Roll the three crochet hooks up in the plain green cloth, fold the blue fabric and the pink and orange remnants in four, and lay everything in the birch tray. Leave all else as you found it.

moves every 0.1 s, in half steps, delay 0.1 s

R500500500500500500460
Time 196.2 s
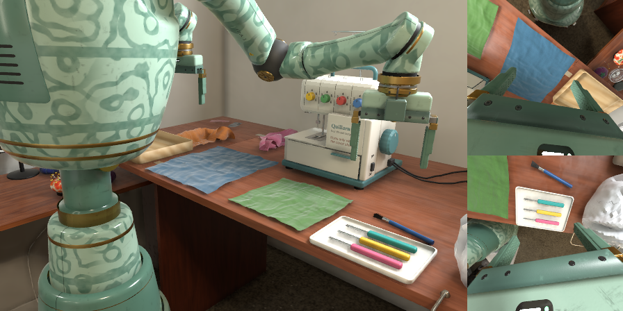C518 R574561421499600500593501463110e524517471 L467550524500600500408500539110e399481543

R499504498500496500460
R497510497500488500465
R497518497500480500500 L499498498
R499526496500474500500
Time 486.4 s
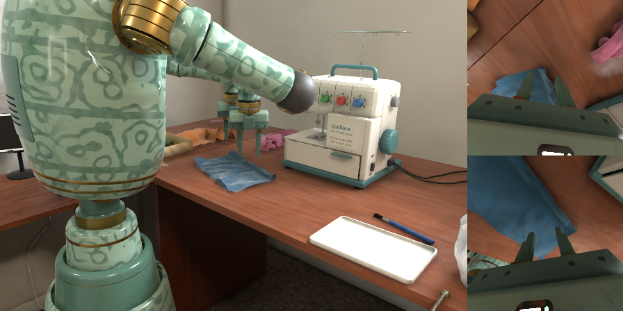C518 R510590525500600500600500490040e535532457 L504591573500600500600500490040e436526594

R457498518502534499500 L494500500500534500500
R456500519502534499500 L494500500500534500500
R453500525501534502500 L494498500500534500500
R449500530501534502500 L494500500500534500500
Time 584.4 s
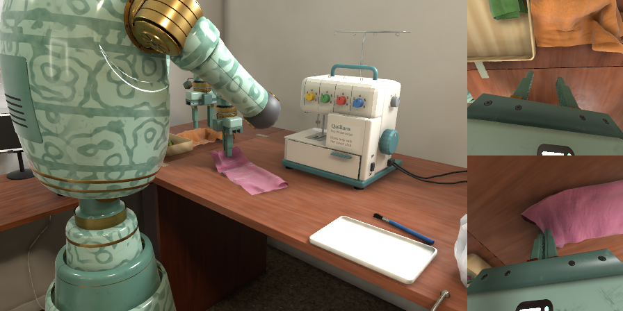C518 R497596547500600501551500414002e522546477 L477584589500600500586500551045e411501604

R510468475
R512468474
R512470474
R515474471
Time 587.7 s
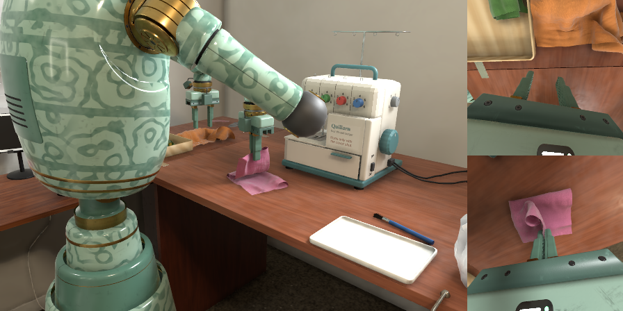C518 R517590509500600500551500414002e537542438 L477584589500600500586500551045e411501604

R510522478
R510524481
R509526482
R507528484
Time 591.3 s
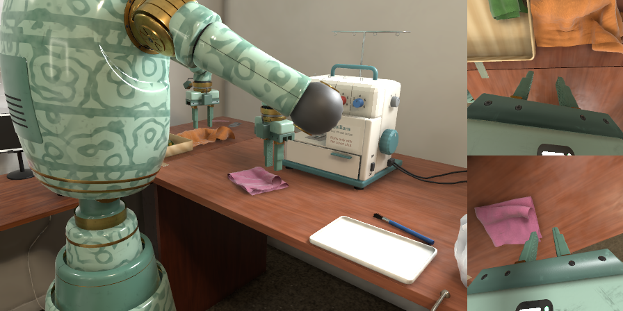C518 R528587490500600500551499414030e539534418 L477584589500600500586500551045e411501604

R499494498
hold
hold
hold
L507500489500508500500
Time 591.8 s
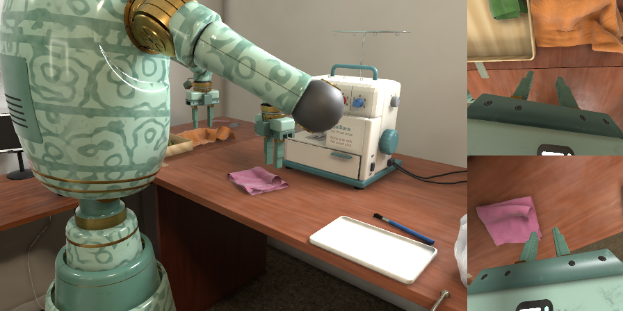C518 R528587490500600500551499414030e539533418 L477584589500600500586500551045e411501604

R500498497 L513502478500518500500
R502498493500498500500 L520502468502526499500
R502498493 L525502458502532499500
R502498493500496500500 L525502455500536500500
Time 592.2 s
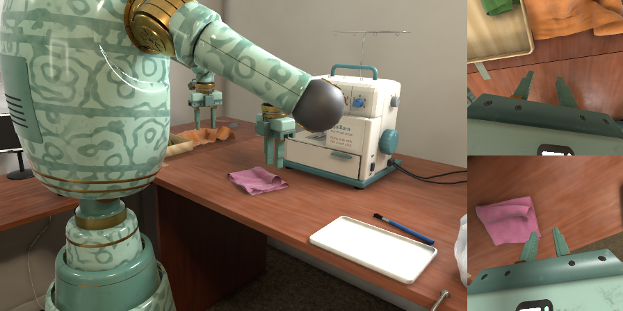C518 R528586489500600500552499414030e539533417 L481584583500600501594500534045e416502602

R502498493 L526502457500538500500
R501496492500498500500 L528502455499536498500
R501496492500496500500 L528502455499536498500
R502498493 L526502457500536500500
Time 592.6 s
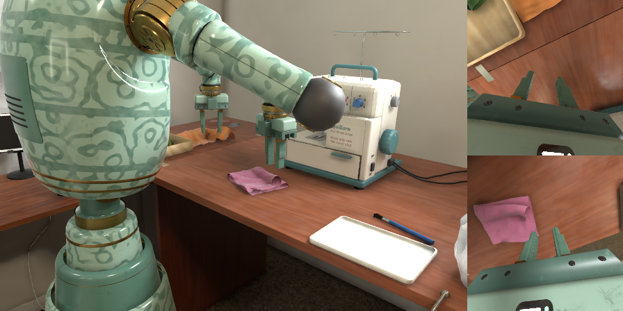C518 R529586487500600500554500416030e539532416 L486585573500600500600500507045e424505599

R502498493500498500500 L526502457500536500500
R502498493500496500500 L528502455500536500500
R502498493 L528502455500536500500
R502498493500498500500 L528502455500536500500
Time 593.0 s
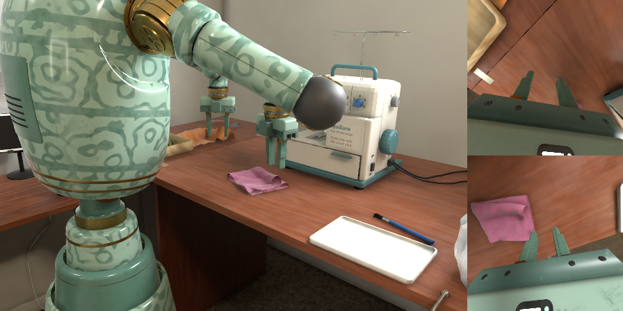C518 R529586486500600500556500417030e539531414 L492586564500600500598500480045e432507595

R502496493500498500500 L526504457499536498500
R500496494500496500500 L525506455499536498500
R499498493 L526506457502536499500
R501498492500496500500 L528508453502536499500
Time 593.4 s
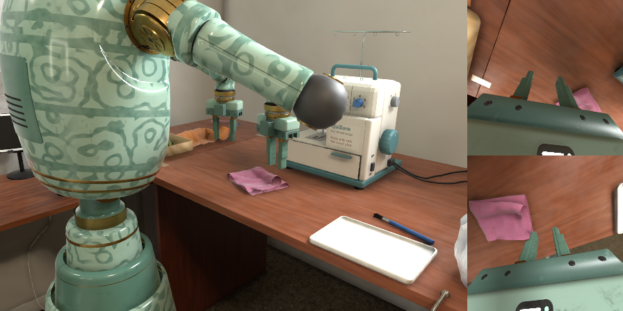C518 R529585485500600500558500418030e539530413 L498587554500600500589500455045e439510589

R502496490500494500500 L530512448500536500500
R502496490500494500500 L530514448500536500500
R501496489500496500500 L531514447499536498500
R501496489500496500500 L530516448499536498500
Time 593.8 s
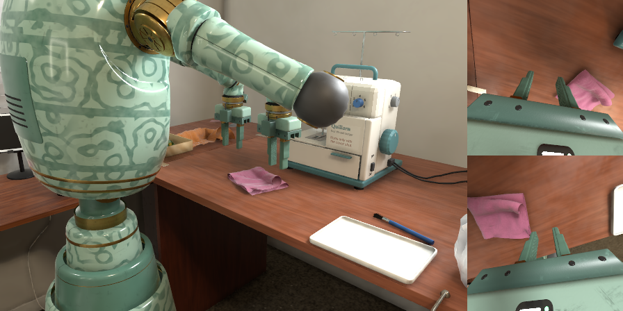C518 R530585483500600500561500421030e539529410 L505590543500600500574500432045e447514581

R502496490500494500500 L530518448500536500500e535516455
R502498490500494500500 L530518448500536500500e534516450
R502498490500496500500 L528516450499536498500e528518453
R501496492500496500500 L522514461500528497500
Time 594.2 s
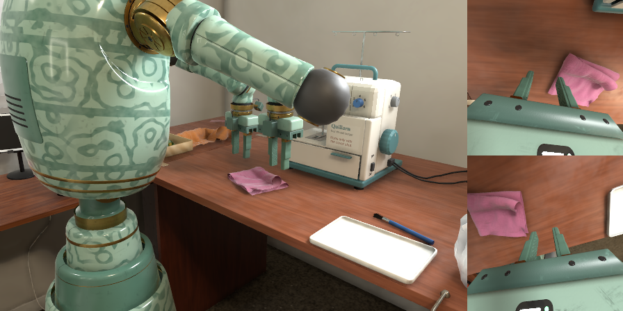C518 R531584481500600500564500423030e538527408 L511594532500600500553500415045e453518571

L515510471502518499500
R499498498 L508504485500510500500
hold
hold
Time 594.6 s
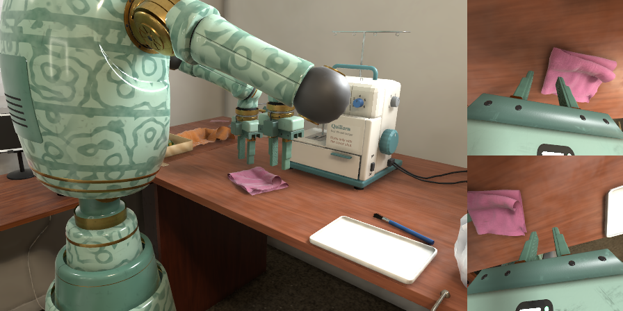C518 R531584480500600500565500424030e538527408 L513595528500600500544500410045e456519566

hold
L500504494
L502510490
L504518486
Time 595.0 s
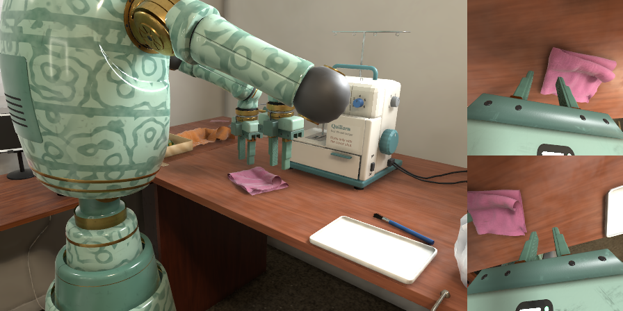C518 R531584480500600500565500424030e538527408 L514597528500600500545500411045e456520566

L505522485
L502526487
L502526493
L500522497
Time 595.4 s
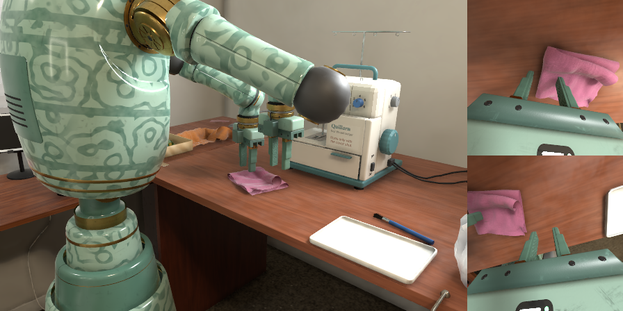C518 R531584480500600500565500424030e538527408 L514601525500600500545500411045e457523562

L500516500
hold
hold
hold
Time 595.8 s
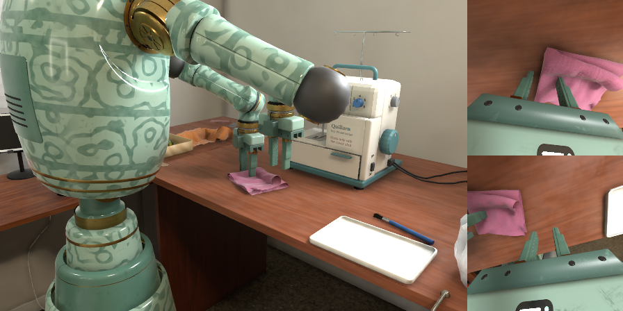C518 R531584480500600500565500424030e538527408 L515604525500600500545500411045e456525561

L499500498500500500496
L500500497
L502500496500500500496
L502498496
L500498497500500500496
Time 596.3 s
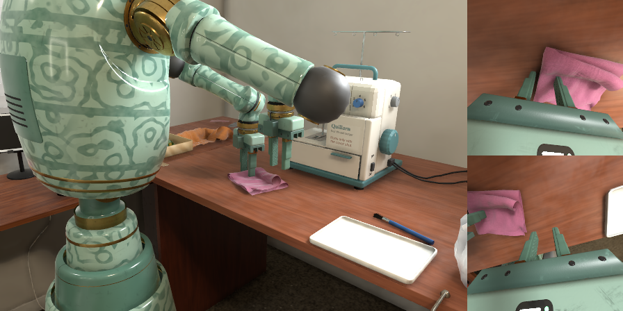C518 R531584480500600500565500424030e538527408 L515604525500600500545500411037e457525560

L500500497
L502500496500500500496
L502500496
L502498496500500497496
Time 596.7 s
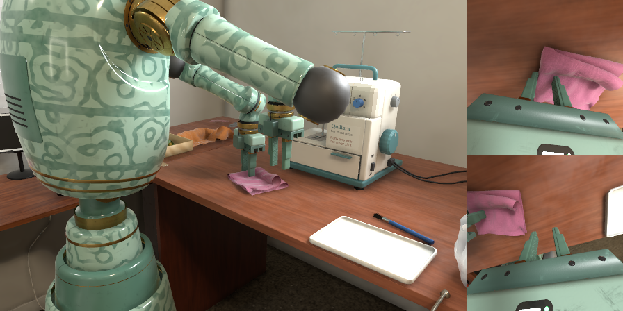C518 R531584480500600500565500424030e538527408 L515604524500600500545500411029e457526559

hold
L500500497500500500496
L502500496
L502500496500500500496
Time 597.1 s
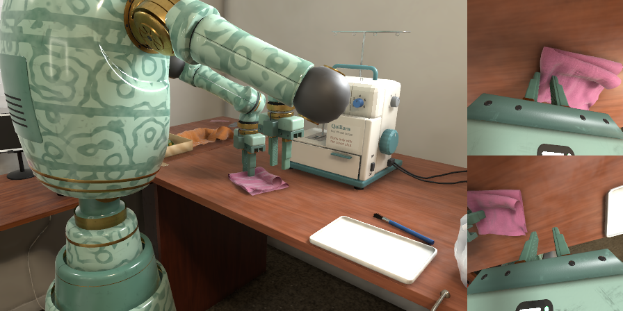C518 R531584480500600500565500424030e538527408 L515605523500600500545500411021e457526559

L500500497
L500500497500500500496
L502498496
L502498496500500500496
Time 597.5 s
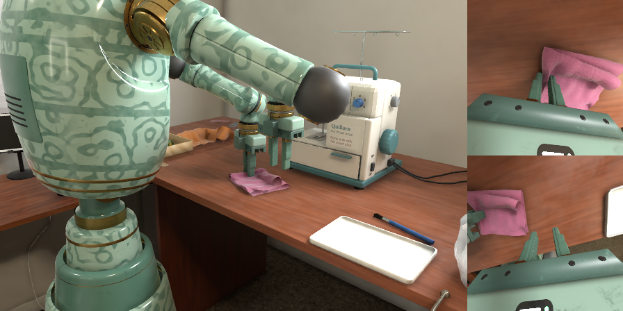C518 R531584480500600500565500424030e538527408 L516605523500600500545500411013e457526558

L502500496
L502500496500500500497
hold
L500500497500500500497
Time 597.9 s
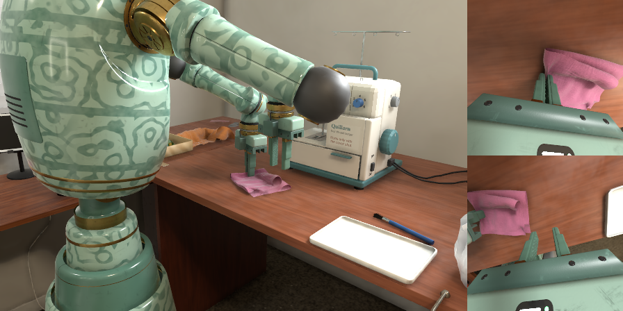C518 R531584480500600500565500424030e538527408 L516605522500600500545500411003e458526557

L499500496
L500500494
L502500496500500500506
hold
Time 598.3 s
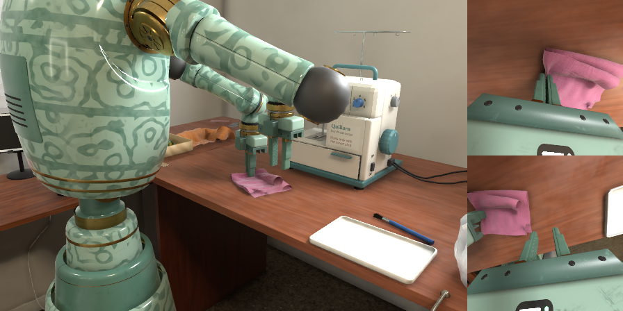C518 R531584480500600500565500424030e538527408 L517605521500600500545500411002e458526556

hold
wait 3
L490490506499498498500
L480480514496496495500
L470472520495494494500
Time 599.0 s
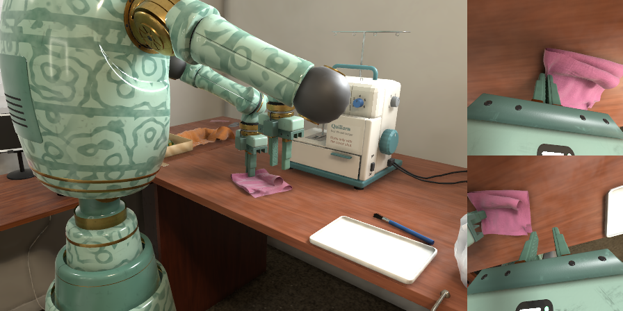C518 R531584480500600500565500424030e538527408 L515603522501600499546499411003e456525561

L461468522492492494500
L453468522492490494500
L446472520493490495500
L443478517493492498500
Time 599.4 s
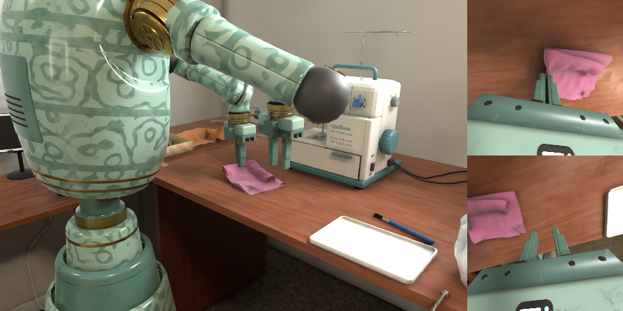C518 R531584480500600500565500424030e538527408 L507597526507600495551492414003e449521575

L441480514494492500500e463482550
L442482512496492498500e462482545
L442482512495492497500e458486543
L441484514495492497500
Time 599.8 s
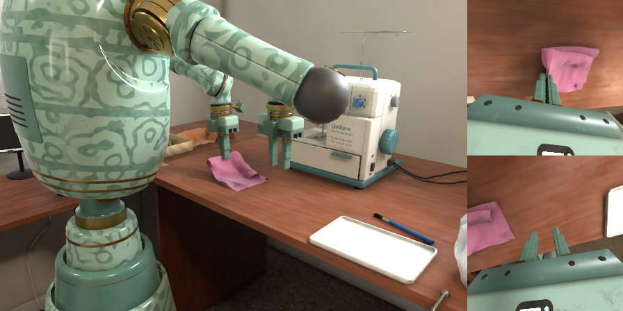C518 R531584480500600500565500424030e538527408 L496593529509599492555488417003e442518583

L439484515495492497500
L442484515493490498500
L442486515492490497500
L442490518490490495500
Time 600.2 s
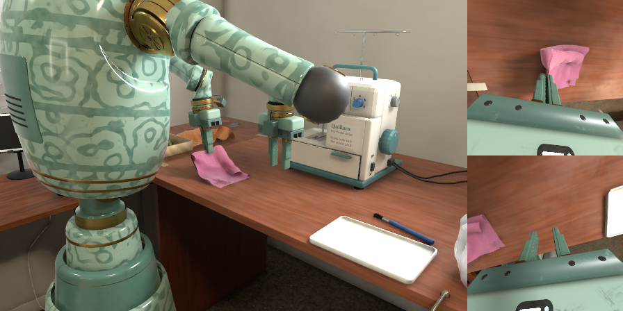C518 R531584480500600500565500424030e538527408 L482589533514598487561482423003e428516595

L442492518490488495500
L443492520490488495500
L444492521489488493500
L445494525490490495500
